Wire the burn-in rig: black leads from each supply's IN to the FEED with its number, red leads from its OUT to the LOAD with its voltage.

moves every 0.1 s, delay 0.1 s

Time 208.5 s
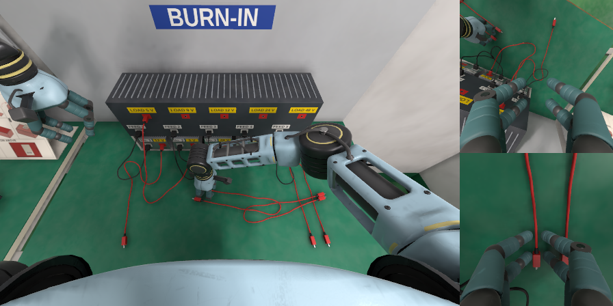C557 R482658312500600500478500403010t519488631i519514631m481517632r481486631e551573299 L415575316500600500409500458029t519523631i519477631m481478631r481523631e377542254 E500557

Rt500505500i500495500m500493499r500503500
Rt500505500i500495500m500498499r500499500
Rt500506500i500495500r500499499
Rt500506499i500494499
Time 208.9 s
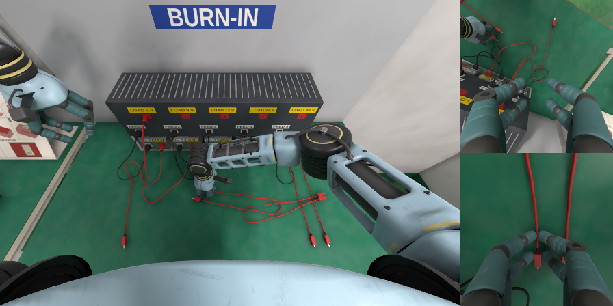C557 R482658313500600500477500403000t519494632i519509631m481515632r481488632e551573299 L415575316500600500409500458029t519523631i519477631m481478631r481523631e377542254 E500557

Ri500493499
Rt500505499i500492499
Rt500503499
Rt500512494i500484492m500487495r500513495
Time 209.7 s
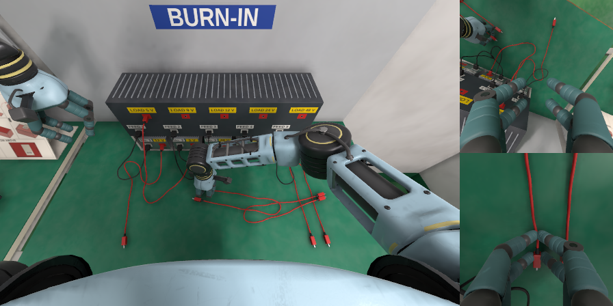C557 R482658313500600500477500403000t519497631i519506632m481512630r481490630e551573299 L415575316500600500409500458029t519523631i519477631m481478631r481523631e377542254 E500557

R501498499r500549442
R501494499t499539462
R501490499e501493503
R501487499e501490504
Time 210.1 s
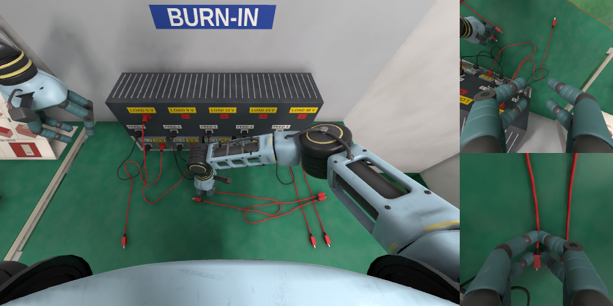C557 R482657312500600500477500403000t519498630i519506631m481512630r481490630e551573299 L415575316500600500409500458029t519523631i519477631m481478631r481523631e377542253 E500557

R501489499t500539462
R501493499
hold
hold
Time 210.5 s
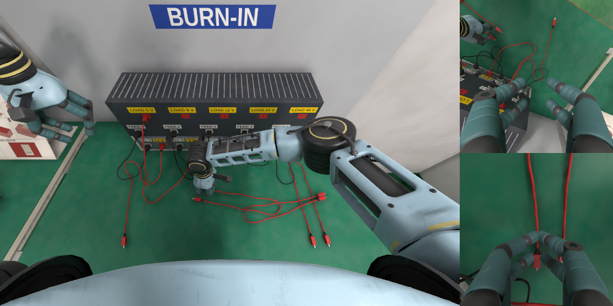C557 R482654312500600500477500403000t519498630i519506631m481512630r481490630e552570300 L415575316500600500409500458029t519523631i519477631m481478631r481523631e377542253 E500557

hold
R512492499500505500500
R525483499500511500500
R542471498500519500500
R553463498500527500500
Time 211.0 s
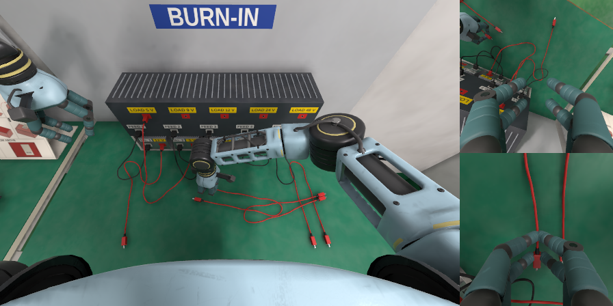C557 R486651312500600500471500404000t519498630i519506631m481512630r481490630e556569301 L415575316500600500409500458029t519523631i519477631m481478631r481523631e378542253 E500557

R561457498501534501500
R564455498501539501500
R565455497500542500500e567474488
R564456498500543500500e562474483
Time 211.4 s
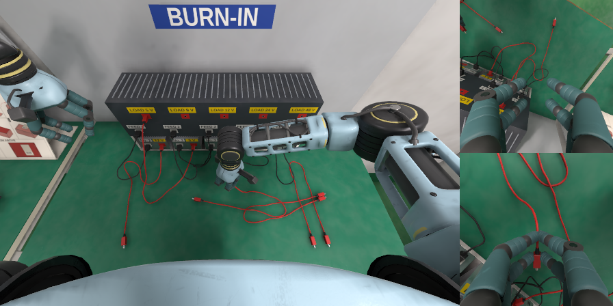C557 R505637312499600502438501422000t519498630i519507631m481512630r481490630e576562301 L415575316500600500409500458029t519523631i519477631m481478631r481523631e377542253 E500557

R561460500500541500500
R555466504500536500500
R546478511500530499500
R535490518500525499500
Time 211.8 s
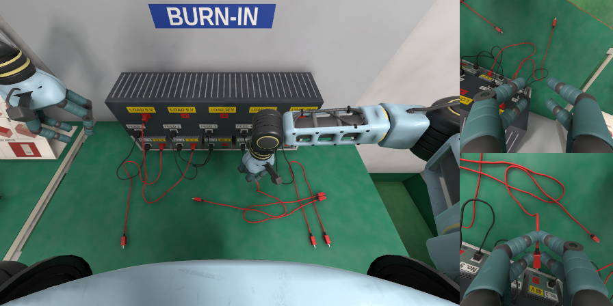C557 R524624313499600503410500456000t519498630i519507631m481512630r481490630e595554295 L415574316500600500409500458029t519523631i519477631m481478631r481523631e377542253 E500557

R523505526499523499500
R513518534500522500500
R506531544500522500500
R502540550501521500500
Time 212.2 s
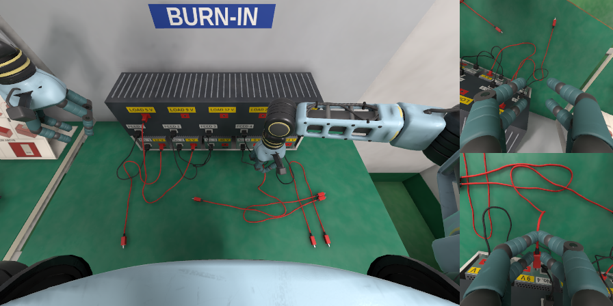C557 R531626322500600502402500481000t519498630i519507631m481512630r481490630e600554292 L415574316500600500409500458029t519523631i519477631m481478631r481523631e377542253 E500557

R501546549501515500500e472520513
R501548542
R501543530
R501535519502501500500
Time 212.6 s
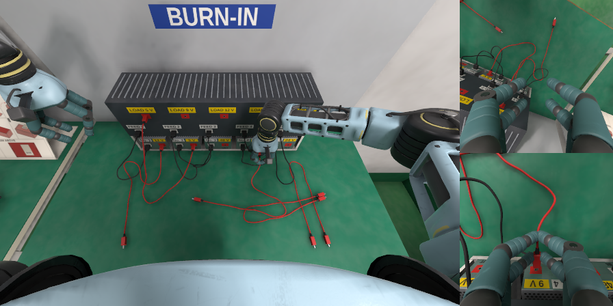C557 R532641337501600501400501498000t519498630i519507631m481512630r481490630e593561295 L415575316500600500409500458029t519523631i519477631m481478631r481523631e377542253 E500557

R501522510
hold
hold
R500501499
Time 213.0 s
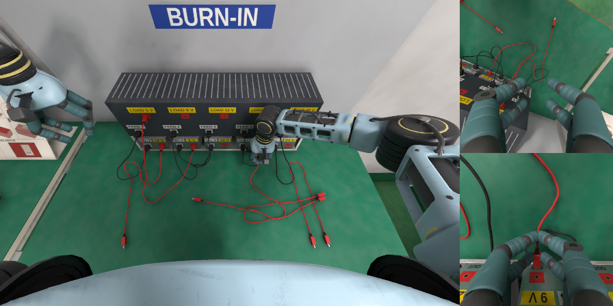C557 R532649341501600503400501498000t519498630i519507631m481512630r481490630e588565296 L415575316500600500409500458029t519523631i519477631m481478631r481523631e377542253 E500557

hold
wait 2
R501500502500500499500
R500501505
R500501508
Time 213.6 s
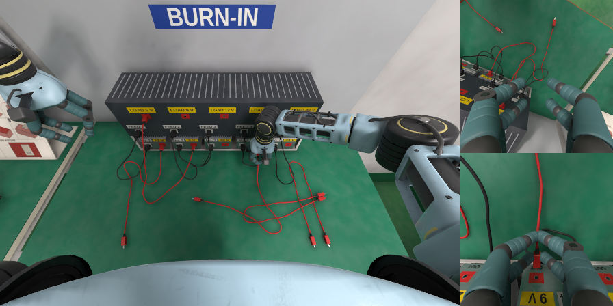C557 R531649341501600503400501498000t519498630i519507631m481512630r481490630e588565297 L415575316500600500409500458029t519523631i519477631m481478631r481523631e377542253 E500557

R501500509
R501500509
R501499508500500500500
R501499507
